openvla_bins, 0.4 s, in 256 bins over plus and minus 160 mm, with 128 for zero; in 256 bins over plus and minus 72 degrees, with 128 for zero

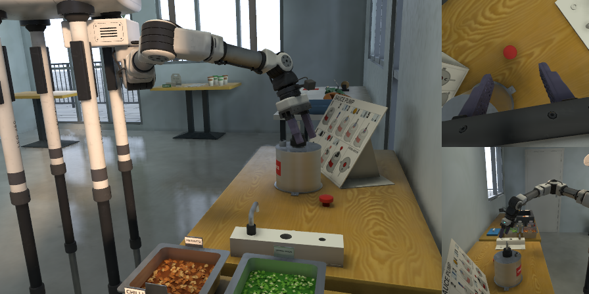R 247 -30 1115, 35 94 -3, -65 22 -73, 66. Base. Camera 467, -5 -97 -25

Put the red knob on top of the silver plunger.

138 168 125 119 108 110 153 128 128 128
